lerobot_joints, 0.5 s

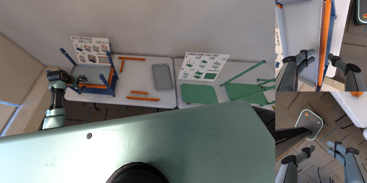R joints -55 10 134 10 -80 60, 125 -243 209, -3 7 -100, 59 -80 -7, 31, tips 0 -25 145, 12 23 146, -12 23 146. L joints 9 26 94 31 -82 -10, 540 361 280, 34 -9 -94, -92 19 -35, 32, tips 0 25 146, 12 -24 146, -12 -24 146. Torso joints 931. Base. Camera 112 -8 929, 41 -6 -91, -15 -99 0
{"right_j1.pos": -55.0, "right_j2.pos": 10.0, "right_j3.pos": 133.9, "right_j4.pos": 10.0, "right_j5.pos": -79.7, "right_j6.pos": 60.0, "right_grip.pos": 24, "right_thumb_x.pos": 0.0, "right_thumb_y.pos": -24.7, "right_thumb_z.pos": 145.0, "right_index_x.pos": 11.5, "right_index_y.pos": 23.3, "right_index_z.pos": 146.2, "right_middle_x.pos": -11.5, "right_middle_y.pos": 23.3, "right_middle_z.pos": 146.2, "left_j1.pos": 8.9, "left_j2.pos": 26.0, "left_j3.pos": 93.6, "left_j4.pos": 31.0, "left_j5.pos": -82.0, "left_j6.pos": -10.2, "left_grip.pos": 26, "left_thumb_x.pos": 0.0, "left_thumb_y.pos": 25.3, "left_thumb_z.pos": 145.6, "left_index_x.pos": 11.5, "left_index_y.pos": -24.2, "left_index_z.pos": 146.4, "left_middle_x.pos": -11.5, "left_middle_y.pos": -23.9, "left_middle_z.pos": 146.4, "t1.pos": 930.7, "forward.pos": 0.0, "left.pos": 0.0, "turn_left.pos": 0.0}

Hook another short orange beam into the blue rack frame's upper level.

{"right_j1.pos": -54.9, "right_j2.pos": 10.1, "right_j3.pos": 133.9, "right_j4.pos": 10.0, "right_j5.pos": -79.8, "right_j6.pos": 60.0, "right_grip.pos": 25, "right_thumb_x.pos": 0.0, "right_thumb_y.pos": -25.0, "right_thumb_z.pos": 145.1, "right_index_x.pos": 11.5, "right_index_y.pos": 24.0, "right_index_z.pos": 146.1, "right_middle_x.pos": -11.5, "right_middle_y.pos": 24.0, "right_middle_z.pos": 146.1, "left_j1.pos": -8.4, "left_j2.pos": 21.4, "left_j3.pos": 108.4, "left_j4.pos": 25.0, "left_j5.pos": -84.5, "left_j6.pos": -1.2, "left_grip.pos": 26, "left_thumb_x.pos": 0.0, "left_thumb_y.pos": 25.4, "left_thumb_z.pos": 145.5, "left_index_x.pos": 11.5, "left_index_y.pos": -25.0, "left_index_z.pos": 146.5, "left_middle_x.pos": -11.5, "left_middle_y.pos": -24.0, "left_middle_z.pos": 146.3, "t1.pos": 930.7, "forward.pos": 0.0, "left.pos": 0.0, "turn_left.pos": 0.0}
